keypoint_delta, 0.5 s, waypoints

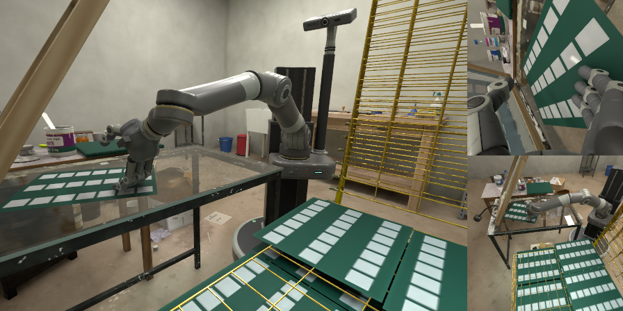R -335 188 662, -72 57 38, 51 82 -27, 112, tips 0 -69 176, 30 66 178, 0 66 178, -30 66 178. Camera 1041, 0 24 97, 100 -2 0

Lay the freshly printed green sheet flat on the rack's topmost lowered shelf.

R517506510477496448493504476t500500500i500500500m500501499r500501499
